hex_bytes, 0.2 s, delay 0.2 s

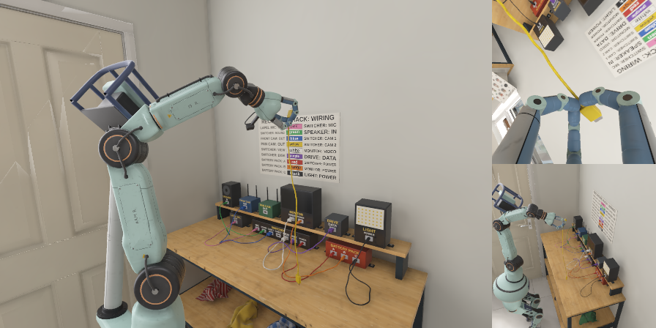R 154 -9 841, 75 46 47, 14 -81 57, 5, tips 0 1 132, 15 8 132, -11 6 132. Base. Camera 628, -1 15 99, 100 5 0

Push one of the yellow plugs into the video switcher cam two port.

7F681E7E5800800800FFF800800800800800800800800800800800800
